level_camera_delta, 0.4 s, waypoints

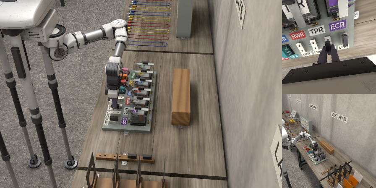R -146 1225 1419, -1 100 0, -9 0 -100, 14. Base. Camera 1312, -1 63 78, 100 1 0

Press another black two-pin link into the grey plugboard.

R500506501500500500486 B500500500
